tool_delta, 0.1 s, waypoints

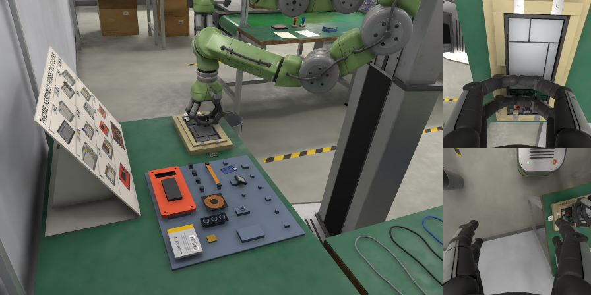R -50 324 1181, 0 100 0, 12 0 -99, 126, tips 18 -74 147, 18 74 147, -18 74 147, -18 -74 147. L -28 519 933, -1 100 1, -94 -1 -35, 0, tips 18 7 131, 18 -5 131, -18 -6 128, -18 6 128. Camera 537, 2 54 84, 100 -5 0

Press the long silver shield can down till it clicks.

R498500501500500500500 L500501485501502500500t500498499i500503499m500503501r500495500
